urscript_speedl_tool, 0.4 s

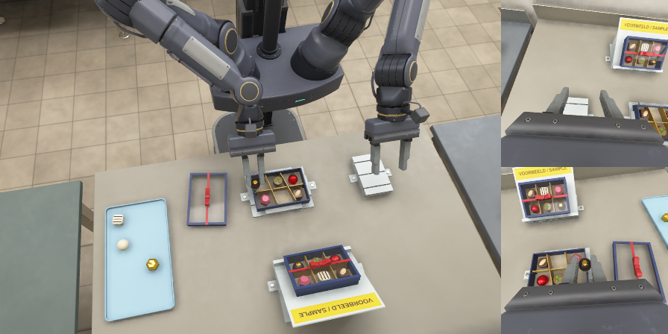R 32 763 344, 12 69 -71, -99 0 -16, 22. L 354 704 356, 12 74 -66, -98 0 -19, 60. Camera 851, 2 89 45, 100 -3 0

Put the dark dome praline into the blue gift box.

speedl(in_tool([-0.050, -0.052, 0.005, 0.03, 0.00, -0.04]), a=5) # right
rq_move(207) # right
speedl(in_tool([0.000, 0.000, 0.000, 0.00, 0.00, 0.00]), a=5) # left
rq_move(117) # left
